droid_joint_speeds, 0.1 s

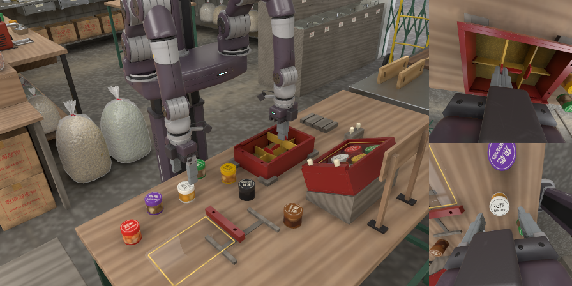R joints 7 35 31 104 -1 11 75, 392 -232 92, 0 0 -100, -99 -14 0, 74. L joints -5 36 32 104 1 8 12, 386 162 80, 0 0 -100, 14 -99 0, 3. Torso joints 839. Base. Camera 1206 -576 731, -74 42 -52, 52 85 -7

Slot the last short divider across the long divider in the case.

[0.00, 0.01, 0.00, -0.01, -0.01, 0.01, 0.01, 0.21, 0.02, 0.13, 0.02, -0.10, 0.01, -0.04, -0.03, 1.00, 0.000, 0.000, 0.000, 0.00]
